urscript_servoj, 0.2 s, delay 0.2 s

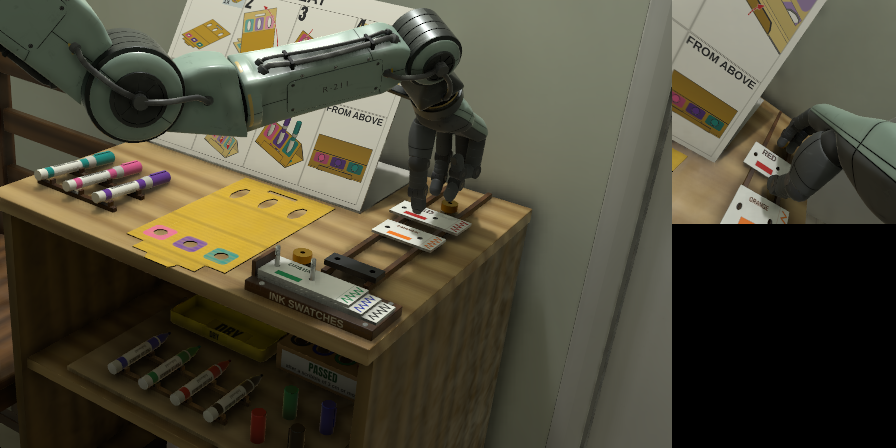R joints 20 42 60 20 -71 -34, 797 -177 48, -1 1 -100, 98 22 0, 50, tips 20 22 149, 31 90 150, 8 91 150, -14 49 80. Torso joints 584. Camera -122 -898 537, 65 63 -43, 73 -68 9
servoj([0.3564, 0.7383, 1.0427, 0.3560, -1.2446, -0.5934])
rq_move(145)
set_thumb([0.020, 0.022, 0.149])
set_index([0.031, 0.090, 0.150])
set_middle([0.008, 0.091, 0.150])
set_ring([-0.014, 0.049, 0.080])
set_torso([0.584])

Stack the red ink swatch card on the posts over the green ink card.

servoj([0.3550, 0.7305, 1.0299, 0.3551, -1.2178, -0.6030])
rq_move(144)
set_thumb([0.020, 0.021, 0.149])
set_index([0.031, 0.091, 0.150])
set_ring([-0.014, 0.049, 0.079])
